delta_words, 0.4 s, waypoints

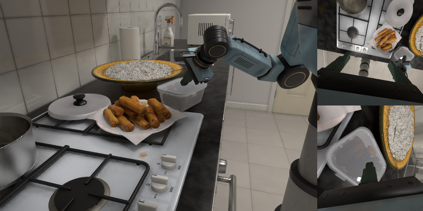R 90 244 801, -34 74 58, -36 -67 65, 0. L -75 -73 491, 0 100 0, 29 0 96, 110. Camera 322, 0 38 92, 100 1 0

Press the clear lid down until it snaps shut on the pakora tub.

R left 2 down 2 away 3 tipaway 0 open 10 L left 2 down 1 away 3 tipaway 0
